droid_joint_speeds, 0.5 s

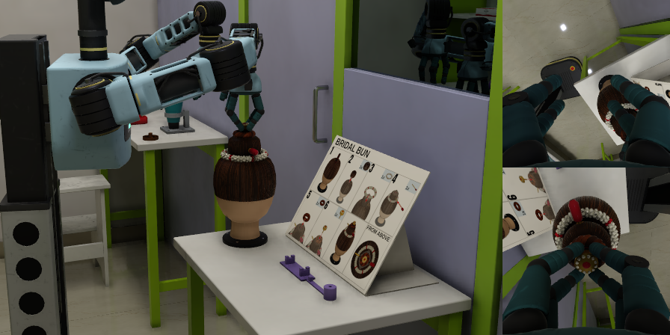R joints 105 -4 -87 75 104 -96 -100, 411 108 311, 0 0 -100, -100 0 0, 5, tips 19 -10 131, 19 11 131, -19 10 130, -19 -10 130. L joints 106 79 -74 124 -68 114 34, 341 307 359, -1 0 -100, 96 -28 -1, 58, tips 19 37 131, 19 -37 131, -19 -37 131, -19 37 131. Torso joints 652. Base. Camera 178 -1694 665, 13 96 -25, 99 -14 0

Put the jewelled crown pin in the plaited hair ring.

[0.00, 0.00, 0.00, 0.00, 0.00, 0.00, 0.00, 0.69, 0.000, -0.015, 0.000, 0.000, 0.017, 0.000, 0.000, 0.018, 0.000, 0.000, -0.018, 0.000, 0.00, 0.00, 0.00, 0.00, 0.00, 0.00, 0.00, 0.48, 0.000, 0.000, 0.000, 0.000, 0.000, 0.000, 0.000, 0.000, 0.000, 0.000, 0.000, 0.000, 0.000, 0.000, 0.000, 0.000]
